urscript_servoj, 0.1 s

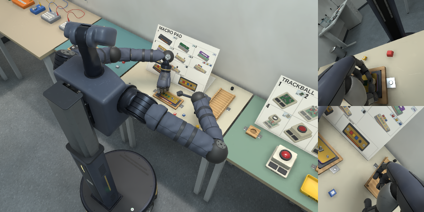R joints 22 76 -42 127 43 -53 43, 443 -297 72, 0 0 -100, 97 22 0, 32, tips 15 14 108, 16 79 109, 6 43 74, -10 40 66, -21 39 59. L joints 61 5 -74 63 95 -95 -101, 451 -37 21, 0 0 -100, 92 39 0, 5, tips 17 -33 107, 18 -60 108, 6 -45 62, -10 -43 56, -22 -41 51. Torso joints 698. Base. Camera -413 -671 1236, 50 37 -78, 59 -80 -1
servoj([0.3787, 1.3238, -0.7416, 2.2098, 0.7524, -0.9175, 0.7455]) # right
rq_move(171) # right
set_thumb([0.015, 0.014, 0.108]) # right
set_index([0.016, 0.079, 0.109]) # right
set_middle([0.006, 0.043, 0.074]) # right
set_ring([-0.010, 0.040, 0.066]) # right
set_little([-0.021, 0.039, 0.059]) # right
servoj([1.0603, 0.0820, -1.2993, 1.0987, 1.6496, -1.6599, -1.7679]) # left
rq_move(243) # left
set_thumb([0.017, -0.033, 0.107]) # left
set_index([0.018, -0.060, 0.108]) # left
set_middle([0.006, -0.045, 0.062]) # left
set_ring([-0.010, -0.043, 0.056]) # left
set_little([-0.022, -0.041, 0.051]) # left
set_torso([0.698])
set_base([0.000, 0.000, 0.0000])

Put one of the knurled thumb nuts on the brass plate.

servoj([0.3793, 1.3236, -0.7413, 2.2109, 0.7524, -0.9193, 0.7459]) # right
set_thumb([0.015, 0.015, 0.108]) # right
servoj([0.9813, 0.2271, -1.2298, 1.3138, 1.5898, -1.4257, -1.3391]) # left
rq_move(232) # left
set_thumb([0.017, -0.029, 0.107]) # left
set_index([0.018, -0.062, 0.108]) # left
set_ring([-0.010, -0.043, 0.055]) # left
set_little([-0.021, -0.041, 0.051]) # left
set_base([0.000, 0.000, 0.0001])
